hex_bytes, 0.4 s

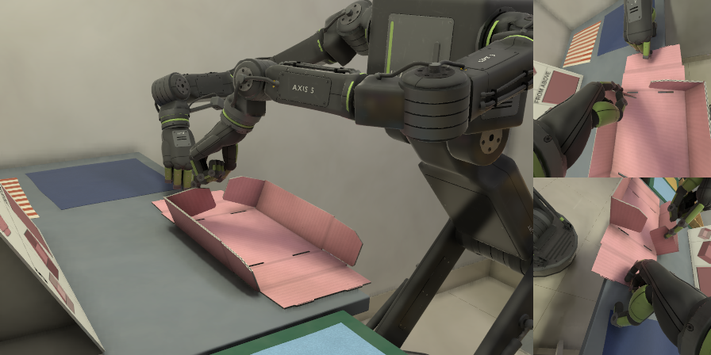R -156 435 1232, -6 99 14, 37 15 -92, 28, tips 16 17 107, 16 77 107, 6 44 75, -10 40 66, -21 39 59. L -67 360 1023, 16 99 -7, 91 -17 -39, 0, tips 33 -78 94, 29 -110 121, 5 -40 64, -10 -37 58, -22 -38 55. Base. Camera 438, 1 31 95, 100 -3 0

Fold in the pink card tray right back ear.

800800800800800800AB68008008008008008008008008008008008008008008006CD880849800800800FFF8008008007F080D804800800800800800800800800800800800800
